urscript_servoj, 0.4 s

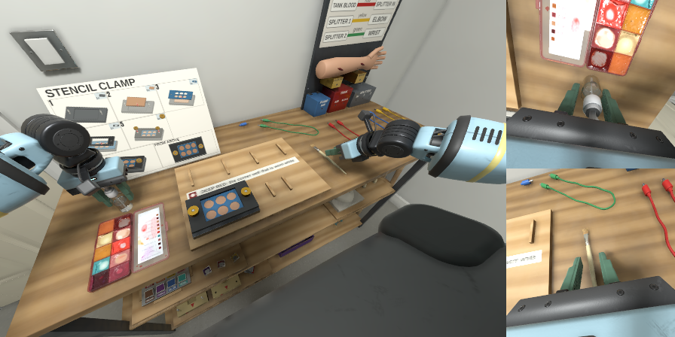R joints 114 95 -100 118 58 -39 37, 500 -487 46, 70 1 -71, 3 -100 1, 31. L joints 111 32 -81 81 83 -95 49, 586 198 44, -1 1 -100, -1 100 1, 41. Torso joints 394. Base. Head -24 46. Camera 192 -33 439, 63 -28 -72, -41 -91 0
servoj([1.9893, 1.6499, -1.7372, 2.0648, 1.0085, -0.6808, 0.6408]) # right
rq_move(183) # right
servoj([1.9290, 0.5649, -1.4112, 1.4223, 1.4480, -1.6593, 0.8515]) # left
rq_move(160) # left
set_torso([0.394])
set_base([0.000, 0.000, 0.0000])
set_head([-0.4205, 0.8046])

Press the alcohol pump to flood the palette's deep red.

servoj([1.9890, 1.6487, -1.7376, 2.0637, 1.0082, -0.6808, 0.6413]) # right
servoj([1.9173, 0.5642, -1.4147, 1.4203, 1.4404, -1.6488, 0.8501]) # left
set_head([-0.4192, 0.8045])
